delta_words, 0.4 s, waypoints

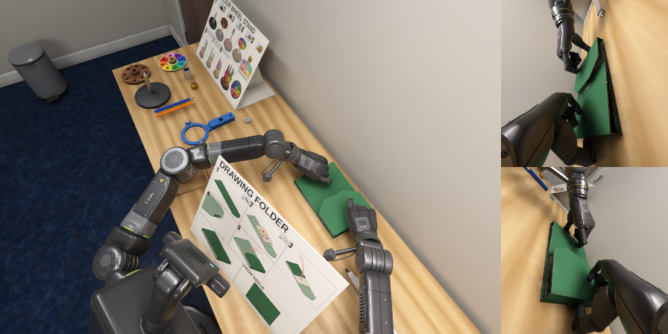R 302 875 374, 21 90 37, -7 -37 93, 30, tips 16 16 107, 16 78 108, 6 44 74, -10 40 66, -21 39 59. L 216 875 537, 44 85 29, -76 18 63, 28, tips 15 -17 106, 16 -77 108, 6 -44 75, -10 -40 66, -21 -39 60. Base. Camera 885, -2 84 55, 100 2 0

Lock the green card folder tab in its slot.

R down 4 away 2 tipnear 3 close 1t501500500i500500500m500500500r500500500l500500500 L right 2 up 2 near 2 tipnear 2 tipright 2 close 1t501501499i500499500m500500499r500500500l500500500 B500500500
